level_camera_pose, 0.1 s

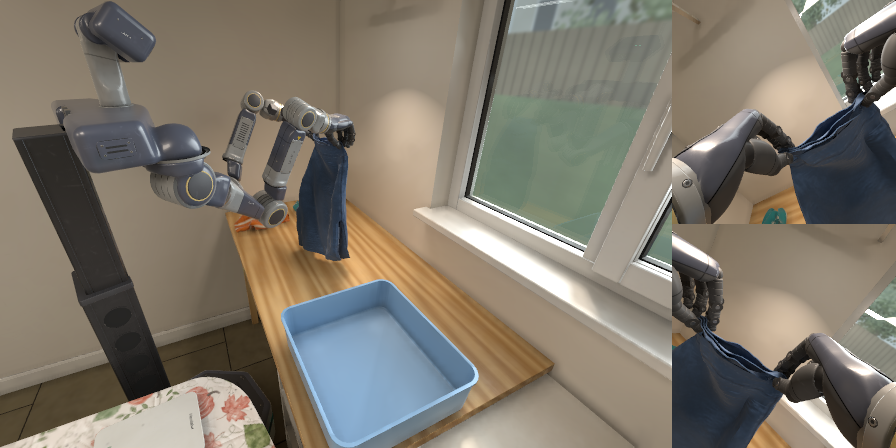R 17 233 1016, 27 85 46, 58 -52 62, 1, tips 17 36 125, 22 53 126, 6 50 125, -12 47 122, -28 49 109. L -76 235 1138, 51 85 13, -77 52 -37, 0, tips 14 -39 125, 24 -51 126, 7 -52 127, -12 -47 121, -28 -49 109. Base. Camera 1542, 0 46 89, 100 0 0
R504558504527585546558448562001t500500500i500500500m500500500r500500500l500500500 L481559534551585513423552463000t500500500i500500500m500500500r500500500l500500500 B500500500

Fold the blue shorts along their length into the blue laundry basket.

R505552505527584547558447562000t502531486i496480491m499491495l500501500 L481553535552584514424554463001t505470486i495515493m498512494
